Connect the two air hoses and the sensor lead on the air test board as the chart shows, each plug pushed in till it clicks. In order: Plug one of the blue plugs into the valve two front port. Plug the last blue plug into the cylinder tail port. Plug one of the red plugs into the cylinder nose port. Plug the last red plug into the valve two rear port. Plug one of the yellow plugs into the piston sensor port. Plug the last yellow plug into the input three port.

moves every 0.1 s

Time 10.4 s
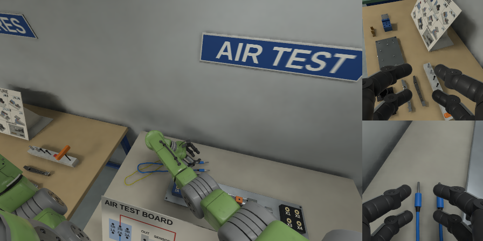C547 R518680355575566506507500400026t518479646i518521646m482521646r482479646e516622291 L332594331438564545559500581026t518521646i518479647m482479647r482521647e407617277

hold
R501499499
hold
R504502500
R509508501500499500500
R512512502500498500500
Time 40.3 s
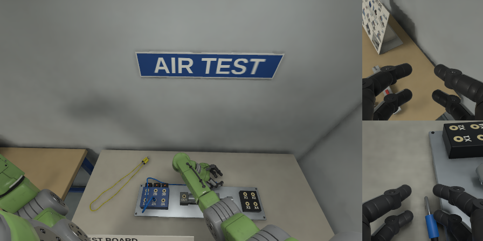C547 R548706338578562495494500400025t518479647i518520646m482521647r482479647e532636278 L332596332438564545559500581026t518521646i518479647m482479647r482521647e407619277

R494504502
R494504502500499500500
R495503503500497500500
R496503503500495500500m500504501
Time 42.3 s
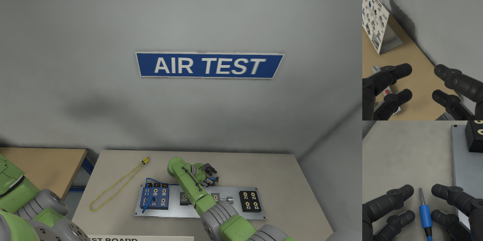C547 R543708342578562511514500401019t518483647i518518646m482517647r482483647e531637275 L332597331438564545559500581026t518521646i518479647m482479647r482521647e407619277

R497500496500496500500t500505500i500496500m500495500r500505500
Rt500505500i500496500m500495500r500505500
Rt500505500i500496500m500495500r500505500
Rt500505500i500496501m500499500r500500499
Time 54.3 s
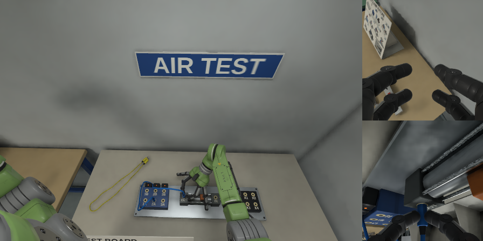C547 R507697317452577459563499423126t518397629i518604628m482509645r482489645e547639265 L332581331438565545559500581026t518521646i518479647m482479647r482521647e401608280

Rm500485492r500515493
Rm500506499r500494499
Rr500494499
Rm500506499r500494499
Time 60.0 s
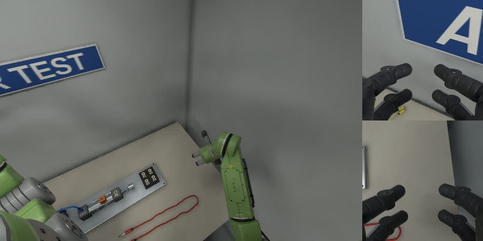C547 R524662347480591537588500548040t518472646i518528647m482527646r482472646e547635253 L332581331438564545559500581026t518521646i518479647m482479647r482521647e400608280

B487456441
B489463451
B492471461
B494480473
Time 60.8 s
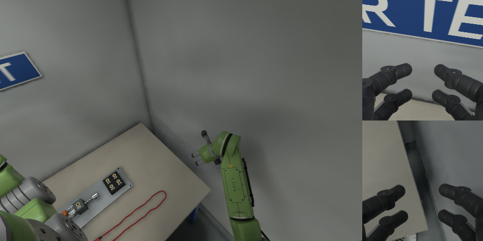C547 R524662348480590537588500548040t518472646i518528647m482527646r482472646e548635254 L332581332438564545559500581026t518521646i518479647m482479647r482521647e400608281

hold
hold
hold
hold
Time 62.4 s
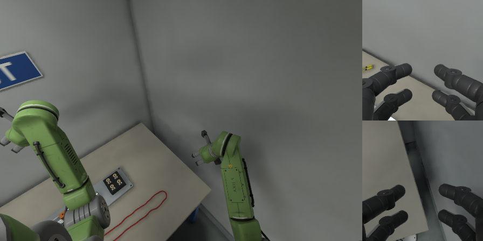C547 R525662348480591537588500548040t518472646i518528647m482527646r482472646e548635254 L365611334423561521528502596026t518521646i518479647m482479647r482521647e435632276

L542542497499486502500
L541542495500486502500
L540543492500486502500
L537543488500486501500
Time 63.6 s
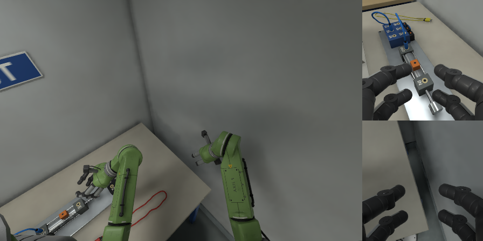C547 R525662348480591537588500548040t518472646i518528647m482527646r482472646e548635254 L403664308420554473469502595026t518521646i518479647m482479647r482521647e451644249

L513540460499486501500
L512539460499487501500
L512538459500487501500
L512537459500487501500
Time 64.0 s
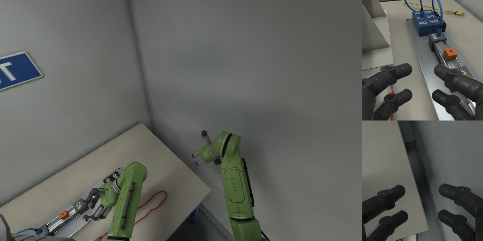C547 R525662348480591537588500548040t518472646i518528647m482527646r482472646e548635254 L409681291426551458451501587026t518521646i518479647m482479647r482521647e451640241

L511534463500488501500
L509529469500490501500
L507521477500492501500
L505513484500495500500
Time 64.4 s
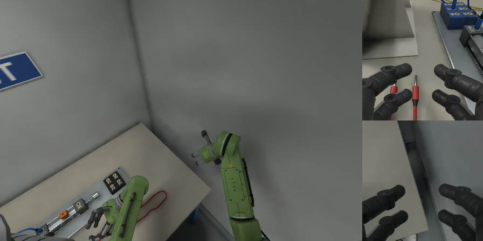C547 R525662348480591537588500548040t518472646i518528647m482527646r482472646e548635254 L413693278431550447439500579026t518521646i518479647m482479647r482521647e451638238

L502506492
L501502497
hold
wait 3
L499500499
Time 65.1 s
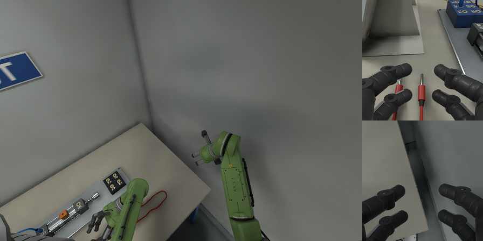C547 R525662348480591537588500548040t518472646i518528647m482527646r482472646e548635254 L413695276433550446437500578026t518521646i518479647m482479647r482521647e451639237

L498500500
L499500500
hold
hold
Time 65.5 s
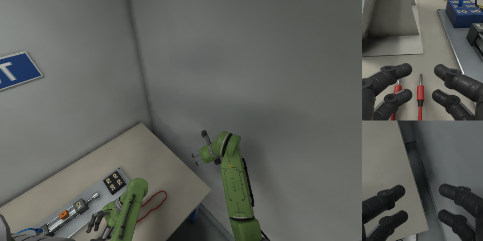C547 R525662348480591537588500548040t518472646i518528647m482527646r482472646e548635254 L413695276433550446437500578026t518521646i518479647m482479647r482521647e451639237

L496509495
L493519491501500500500
L492523491
L493521493
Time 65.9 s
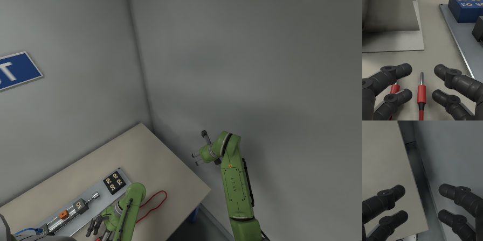C547 R525662348480591537588500548040t518472646i518528647m482527646r482472646e548635254 L410702274433550446437500578026t518521646i518479647m482479647r482521647e451642236

L495516495
L498512496
L499509497
L499506498
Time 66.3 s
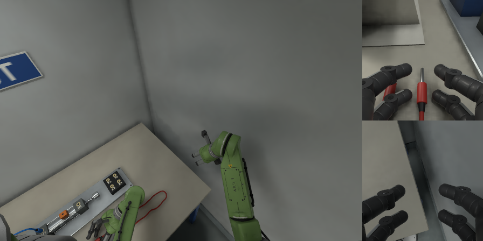C547 R525662348480591537588500548040t518472646i518528647m482527646r482472646e548635254 L409707272432550446437500578026t518521646i518479647m482479647r482521647e451644236

hold
L500501499
hold
hold
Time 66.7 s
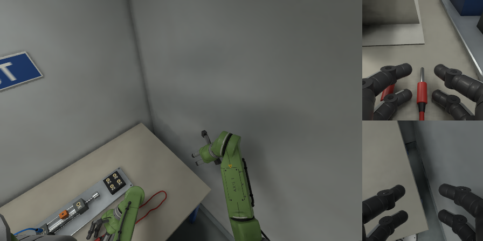C547 R524662348480591537588500548040t518472646i518528647m482527646r482472646e548635254 L409708273432550446438500578026t518521646i518479647m482479647r482520647e451644236

Lr500501500
Lt500496500i500505500m500505500r500495500
L500500499
L500499499t500496500i500506500m500506500
Lt500496500i500506499m500507499r500494499
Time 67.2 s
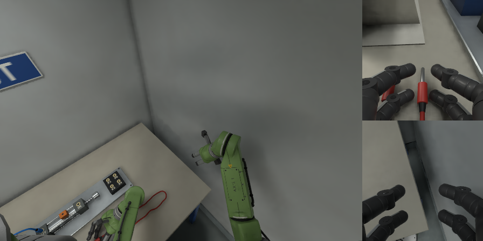C547 R524662348480591537588500548040t518472646i518528647m482527646r482472646e548635254 L409707272433550446437500578016t518517646i518484647m482483647r482516647e451644236

Lt500496501i500506500m500506500r500494500
Lt500496500i500505500m500505500r500495500
Lt500495500i500505500m500502500r500495500
Lt500494500i500505500m500500499r500500499
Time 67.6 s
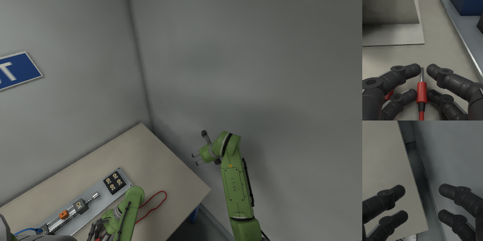C547 R525662348480591537588500548040t518472646i518528647m482527646r482472646e548635254 L409707272433550446437500578004t518511647i518491647m482486647r482513647e451644236

Lt500495500i500505500
Lt500495500i500505500
Lt500497498i500504498m500506498r500493498
Lt500490494i500516491m500518493r500481493
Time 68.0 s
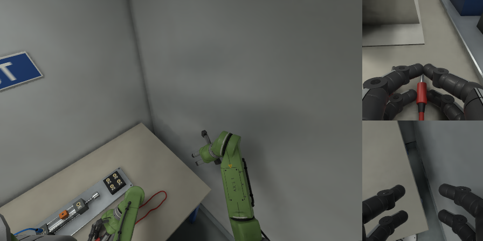C547 R525662348480591537588500548040t518472646i518528647m482527646r482472646e548635254 L409707272433550446437500578000t518507646i518494647m482486646r482512646e451644236

Lt500481488i500527482m500530484r500470484
Lt500476485i500533476m500537477r500464477
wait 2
R501508492t500504500i500495500m500496500r500504500 L500489500
R502518485 L498477503
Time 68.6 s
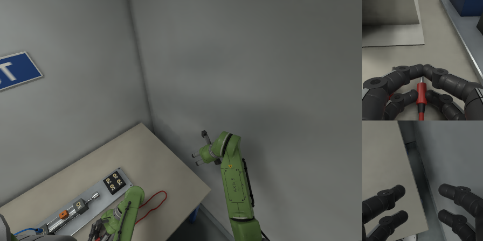C547 R525663347480591537588500548038t518473646i518527647m482527646r482473646e548635253 L409706273432550446438500578000t518505645i518496645m482488646r482511646e451644235

R503529475t500504500i500495500m500496500r500504500 L490470515501500499500
R504537469t500504500i500497500m500496500r500504500 L481468529501501498500
R504538469t500506498i500491497m500492498r500508498 L475469541501501497500
R503532474t500501500i500499500m500499500r500501500 L472473546501501497500
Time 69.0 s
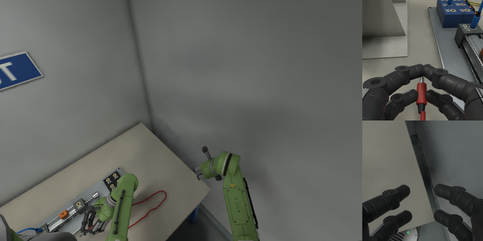C547 R526677336480591537588500548026t518479646i518520646m482521646r482479646e550639239 L402693284434553448438501579000t518505645i518496645m482488646r482511646e451642243

R502524482t500504500i500493499m500495499r500506499 L469477546501502496500
R501516488t500509498i500486496m500487496r500513496 L466480545502503494500
R501508493t500500501i500499500m500499500r500501500 L462484543504503492500
Rt500496501i500508502m500506502r500494502 L459488540505504489500
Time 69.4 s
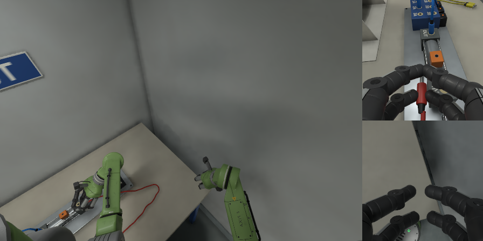C547 R527685330480591537588500548010t518485645i518510644m482512644r482488644e552639231 L387685302438560450440504580000t518505645i518496645m482488646r482511646e447640259

L456493536506505487500
Ri500506501 L454496532507506484500
R500499499 L455499527508507481500
L458499522510508479500
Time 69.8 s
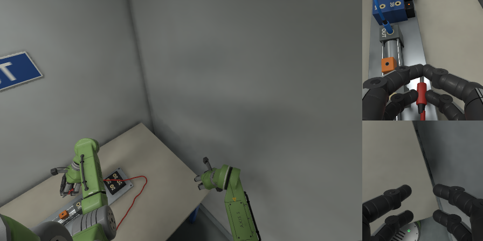C547 R527685330480591537588500548025t518479646i518521646m482521646r482480646e552639231 L369684316450577460447510585000t518505645i518496645m482488646r482511646e436636273

L464500514511508477500
L471498508511509475500
L480496501511509474500
L488494495512509474500
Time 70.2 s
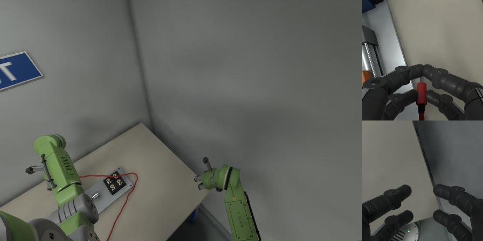C547 R527685330480591537588500548026t518479646i518521646m482521646r482480646e552639231 L357684321477594476462513591000t518505645i518496645m482488646r482511646e422629278

L497493488511508474500
L505491483510508474500
L513490479510508475500
L519489476510508476500
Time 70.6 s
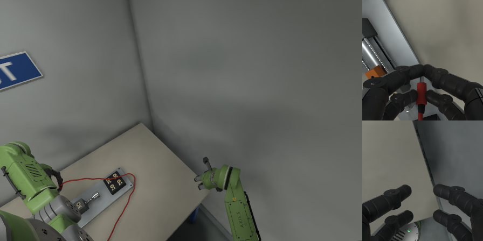C547 R527685330480591537588500548026t518479646i518521646m482521646r482480646e552639231 L359681315511599492478510597000t518505645i518496645m482488646r482511646e413625274

Re500501501 L524490473509507476500e492485483
L526491472509507477500
L524496474508506479500
L521503479506505483500
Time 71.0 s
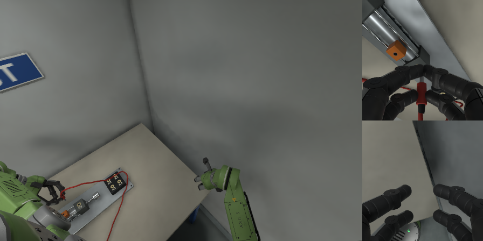C547 R527686330480591537588500548026t518479646i518521646m482521646r482480646e552640231 L369679305541591502490502599000t518505645i518496645m482488646r482511646e411620267

L514509487503503489500
L507513494
L502509498
hold
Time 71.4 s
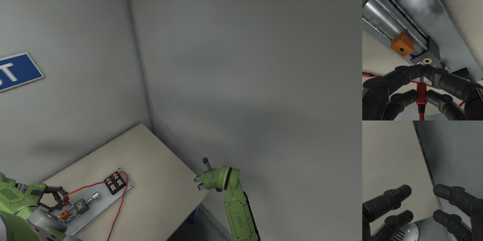C547 R527686330480591537588500548026t518479646i518521646m482521646r482480646e552640231 L372683302550587504493500600000t518505645i518496645m482488646r482511646e410621265

hold
hold
hold
hold
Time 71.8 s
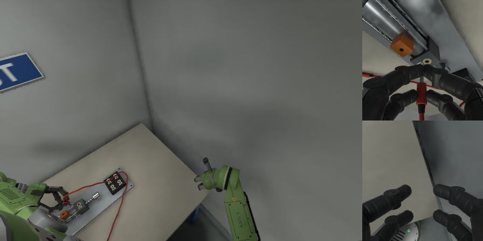C547 R527686330480591537588500548026t518479646i518521646m482521646r482480646e552640231 L372683302549587504493500600000t518505645i518496645m482488646r482511646e410621265

L501499499
hold
L502498499
hold
hold
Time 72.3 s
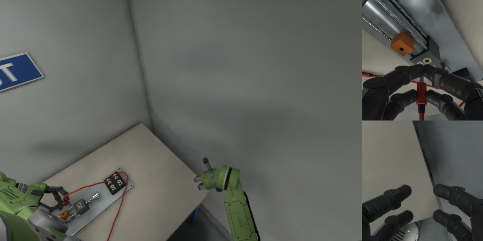C547 R527686330480591537588500548026t518479646i518521646m482521646r482480646e552640231 L373682302549587504493500600000t518505645i518496645m482488646r482511646e411621265

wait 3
Lt500512501i500494500
Lt500517503i500491501
Lt500524505i500485505
Lt500524504i500485505
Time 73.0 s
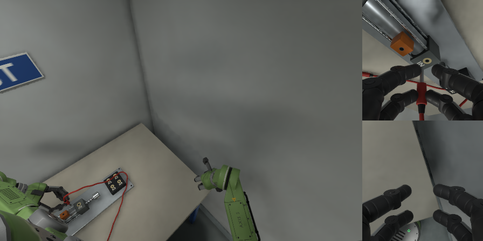C547 R527686330480591537588500548026t518479646i518521646m482521646r482480646e552640231 L373683302549587504493500600018t518522648i518488647m482488646r482511646e411621265

Lt500524502i500485504
Lt500525499i500484503
Lt500525497i500484502
Lt500525495i500484501
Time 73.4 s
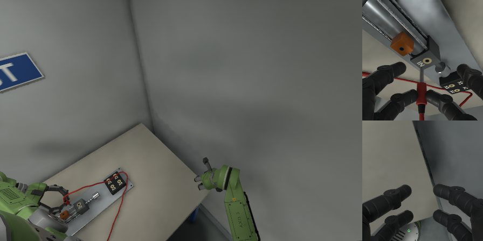C547 R527686330480591537588500548026t518479646i518521646m482521646r482480646e552640231 L373683302549587504493500600070t518554649i518469652m482488646r482511646e411621265

Lt500524493i500484500
Lt500520493i500484499
Lt500514494i500484498
Lt500510496i500484498
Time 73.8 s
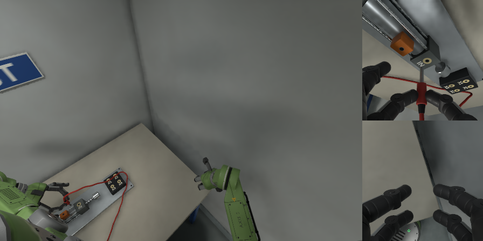C547 R527686330480591537588500548026t518479646i518521646m482521646r482480646e552640231 L373683302549587504493500600116t518582641i518449651m482488646r482511646e411621265

L501500499
L502501500500500499500
L503503501501500498500
L503503501501500498500
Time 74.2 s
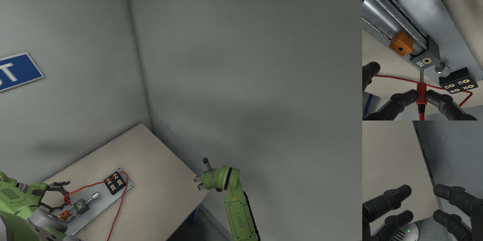C547 R527686330480591537588500548026t518479646i518521646m482521646r482480646e552640231 L373683303551586504493500600126t518587639i518439650m482488646r482511646e410621266

L503504501500500498500
L503504501500500498500
L504504501501500498500
L504504501501500498500
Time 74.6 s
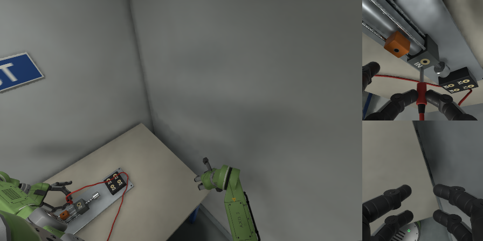C547 R527686330480591537588500548026t518479646i518521646m482521646r482480646e552640231 L374685303553585504493500600126t518587639i518438650m482488646r482511646e409622266

L504504501501500498500e496498502
L503503501501500498500e496497502
L503504501e497499502
L503505500500500499500e498502501
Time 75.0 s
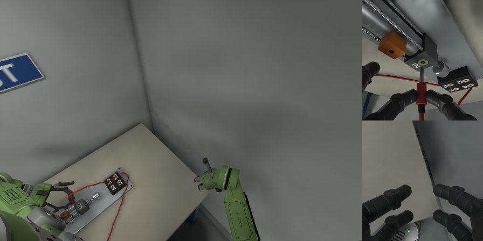C547 R527686330480591537588500548026t518479646i518521646m482521646r482480646e552640231 L375688304556583505493499600126t518587639i518438650m482488646r482511646e408622267

L503504501500500499500
L502504501
L501504500501500499500
L501504499
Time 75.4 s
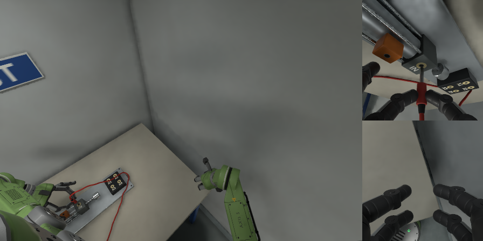C547 R527686330480591537588500548026t518479646i518521646m482521646r482480646e552640231 L376690305557582505493499600126t518587639i518438650m482488646r482511646e407622267

L501503499500500500500
L501503499
L501503499
L501504499
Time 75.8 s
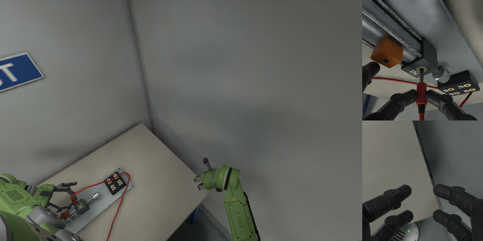C547 R527686330480591537588500548026t518479646i518521646m482521646r482480646e552640231 L376692305557582505493499600126t518587639i518438650m482488646r482511646e407623268

L501502499
hold
hold
hold
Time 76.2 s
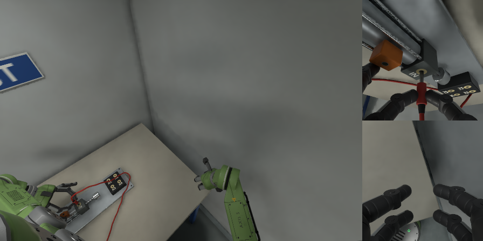C547 R527686330480591537588500548026t518479646i518521646m482521646r482480646e552640231 L376693305557582505493499600126t518587639i518438650m482488646r482511646e407623268

hold
hold
L501502499
L502505499
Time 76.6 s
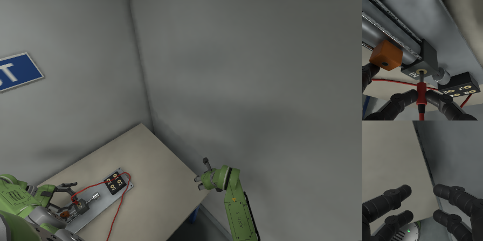C547 R527686330480591537588500548026t518479646i518521646m482521646r482480646e552640231 L376693305557582505493499600126t518587639i518438650m482488646r482511646e407623268

L502506499
L502507499
L501508499
L501508499
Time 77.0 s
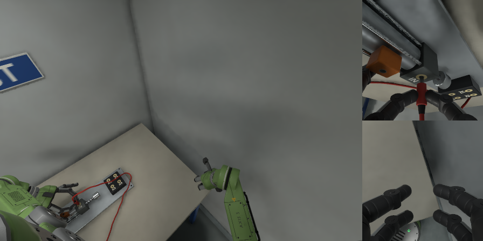C547 R527686330480591537588500548026t518479646i518521646m482521646r482480646e552640232 L376695305557582505493499600126t518587639i518437649m482488646r482510646e406624268

L502509499t500507497i500484495
L502511499i500484495
L502513499t500507496i500485494
L501512499t500509494i500485492
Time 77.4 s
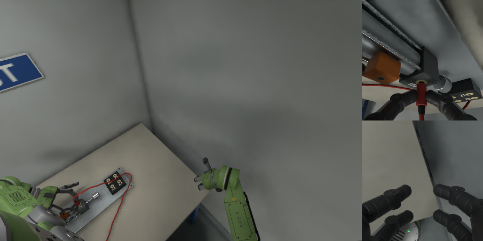C547 R527686330480590537588500548026t518479646i518521646m482521646r482480646e552640232 L375698305557582505493499600126t518595635i518422645m482488645r482510645e405624269

L502510499t500509494i500485492
L502508499t500507494i500486491
hold
hold
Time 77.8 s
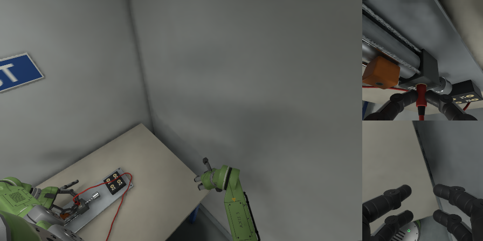C546 R527686331480590538588500548026t518479646i518521646m482521646r482480646e551640232 L375699306557582505493498600126t518604628i518405635m482488645r482510645e404624269

L502506499
L502503499
L502501499
L502498499
